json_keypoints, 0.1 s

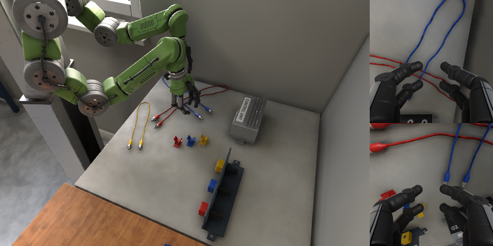R 446 -84 93, 25 -5 -97, 67 73 14, 28, tips 18 -22 146, 18 22 146, -18 22 146, -18 -22 146. L 419 132 96, 11 -7 -99, 43 90 -1, 28, tips 18 22 147, 18 -22 147, -18 -22 147, -18 23 147. Base. Camera 437 -804 773, 0 68 -73, 100 2 1
{"right": {"points": [415.6, -78.5, 209.3, 430.1, -101.7, 90.0, 462.0, -66.9, 96.7], "thumb": [18.4, -21.9, 146.3], "index": [18.4, 21.9, 146.2], "middle": [-18.4, 21.9, 146.2], "ring": [-18.4, -22.1, 146.2]}, "left": {"points": [405.0, 140.5, 214.7, 429.1, 154.3, 95.5, 408.1, 110.6, 96.0], "thumb": [18.5, 22.1, 146.7], "index": [18.4, -22.3, 146.9], "middle": [-18.4, -22.4, 146.8], "ring": [-18.4, 22.6, 146.8]}, "base": [0.0, 0.0, 0.000]}

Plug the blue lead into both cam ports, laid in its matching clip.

{"right": {"points": [426.1, -52.2, 201.6, 443.7, -75.6, 82.8, 478.1, -43.9, 91.2], "index": [18.4, 21.5, 146.3], "middle": [-18.4, 21.5, 146.3], "ring": [-18.4, -22.4, 146.3]}, "left": {"points": [379.1, 162.5, 224.5, 408.5, 178.5, 106.7, 399.9, 130.8, 108.1], "thumb": [18.5, 22.0, 146.7], "index": [18.4, -22.2, 147.0], "middle": [-18.4, -21.9, 147.1], "ring": [-18.4, 22.8, 146.8]}, "base": [0.0, 0.1, 0.000]}
